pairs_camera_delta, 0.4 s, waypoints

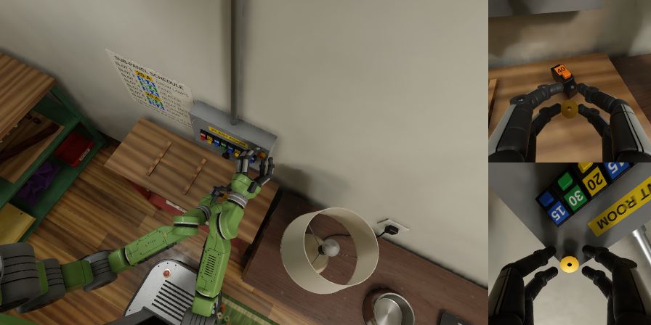R 54 -20 889, 45 -82 36, -69 -58 -44, 38, tips 18 -27 147, 18 27 147, -18 27 146, -18 -27 147. L -67 132 1075, 46 -27 84, 76 61 -22, 18, tips 19 17 147, 18 -17 146, -18 -19 147, -18 19 147. Base. Camera 1972, 4 -39 -92

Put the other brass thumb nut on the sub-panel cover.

R: position x=+0 y=+0 z=+0 grip=+1 thumb thumb_x=+0 thumb_y=+0 thumb_z=+0 index index_x=+0 index_y=+0 index_z=+0 middle middle_x=+0 middle_y=+0 middle_z=+0 ring ring_x=+0 ring_y=+0 ring_z=+0 | L: position x=-7 y=-13 z=-27 rotation rx=+9.0 ry=+3.2 rz=+12.9 thumb thumb_x=+0 thumb_y=+0 thumb_z=+0 index index_x=+0 index_y=+0 index_z=+1 middle middle_x=+0 middle_y=+8 middle_z=-3 ring ring_x=+0 ring_y=-8 ring_z=-2
